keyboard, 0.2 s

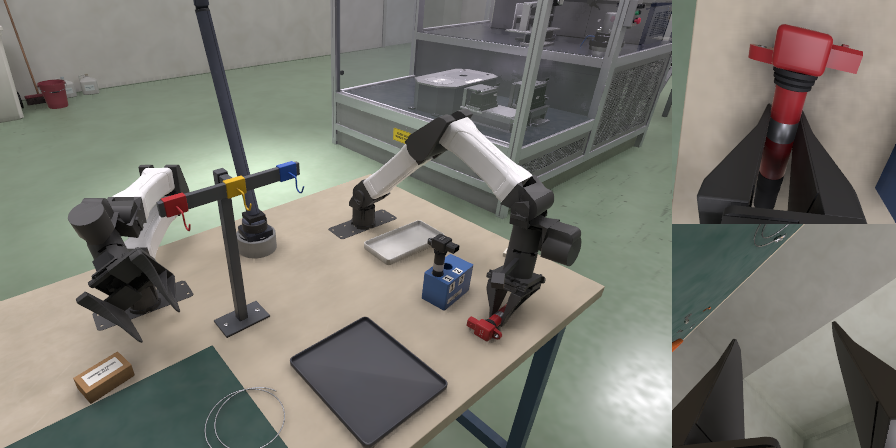R -310 530 576, 59 25 -77, 77 -47 44, 75. L 324 628 687, -11 97 -21, -69 8 72, 21. Camera 1493, 0 51 86, 100 1 0

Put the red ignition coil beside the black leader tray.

L> r1 x10
